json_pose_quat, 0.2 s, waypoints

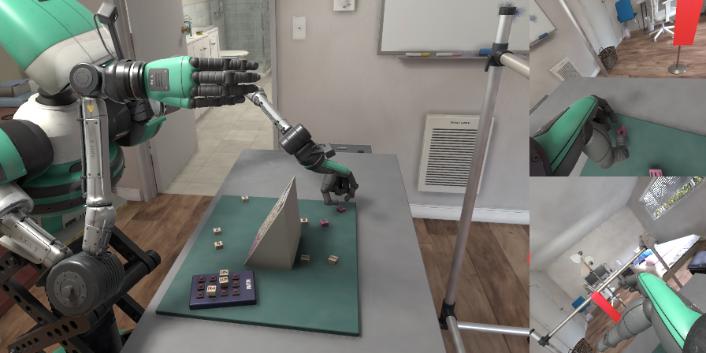R 498 8 440, 55 83 -13, 84 -53 15, 96, tips 15 -12 123, 21 106 124, 4 106 125, -13 107 122, -28 104 102. L 603 347 32, 20 -14 -97, -55 -83 1, 12, tips 18 -27 107, 17 -66 108, 6 -43 74, -10 -40 66, -21 -39 60. Camera 837 -592 575, -39 81 -43, 91 42 -4
{"right": {"position": [0.498, 0.008, 0.440], "rotation": [0.267, -0.632, -0.407, -0.603], "gripper": 0.096, "thumb": [0.015, -0.012, 0.123], "index": [0.021, 0.106, 0.124], "middle": [0.004, 0.106, 0.125], "ring": [-0.013, 0.107, 0.122], "little": [-0.028, 0.104, 0.102]}, "left": {"position": [0.603, 0.347, 0.032], "rotation": [0.039, 0.951, -0.285, 0.116], "gripper": 0.012, "thumb": [0.018, -0.027, 0.107], "index": [0.017, -0.066, 0.108], "middle": [0.006, -0.043, 0.074], "ring": [-0.010, -0.040, 0.066], "little": [-0.021, -0.039, 0.060]}}

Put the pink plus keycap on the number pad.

{"left": {"position": [0.603, 0.347, 0.027], "thumb": [0.018, -0.028, 0.107], "index": [0.018, -0.066, 0.108], "middle": [0.006, -0.044, 0.074], "ring": [-0.009, -0.040, 0.065]}}
